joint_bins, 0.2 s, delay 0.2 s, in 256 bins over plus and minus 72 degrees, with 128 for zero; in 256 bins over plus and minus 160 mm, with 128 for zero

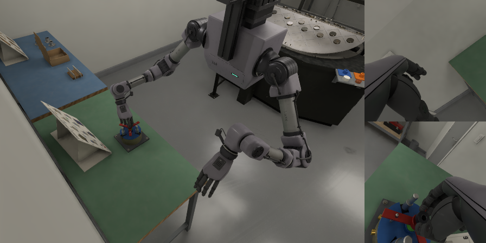R joints 5 33 79 72 -82 -86, 401 -396 145, 0 3 -100, 25 97 3, 21, tips 15 28 124, 22 63 126, 5 64 125, -11 40 62, -27 38 56. L joints 9 40 127 -145 92 -157, 441 270 409, 0 0 -100, -100 0 0, 96, tips 15 12 123, 26 -105 124, 5 -106 125, -16 -106 122, -40 -102 103. Torso joints 737. Base. Camera 845 501 1193, -49 -48 -72, -74 67 5

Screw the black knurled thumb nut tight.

115 123 141 97 152 180 17 128 129 128 128 128 128 128 128 128 128 129 127 128 129 127 128 128 128 128 128 128 255 128 128 128 128 128 128 128 128 128 128 128 128 128 128 128 128 128 128 128
